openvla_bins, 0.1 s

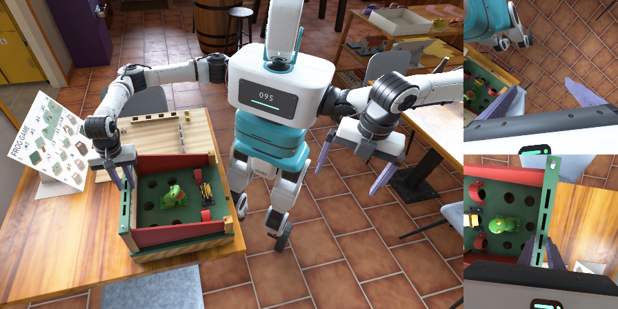R -358 105 872, -2 69 73, -97 15 -17, 27. L 295 63 665, -2 69 73, 88 36 -32, 128. Base. Camera 939, 2 -69 -73

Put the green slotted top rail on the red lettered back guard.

128 128 128 128 128 128 84 128 128 128 128 128 128 255 128 128 128
